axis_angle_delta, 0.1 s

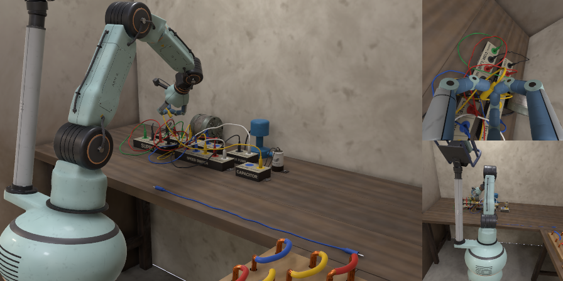R 495 231 174, 18 70 -69, 98 -7 19, 6, tips 0 -14 131, 7 7 129, -6 8 130. Base. Camera -760 -1102 560, 72 64 -26, 66 -75 -1

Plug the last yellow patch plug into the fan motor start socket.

position: 5.5 0.1 0.0; rotation: 0.89 0.45 -0.04 3.7; gripper: 0.0; thumb: 0.0 0.8 -0.4; index: -0.6 -0.6 -0.6; middle: 0.5 -0.9 -0.6
base: 0.0 0.0 0.0
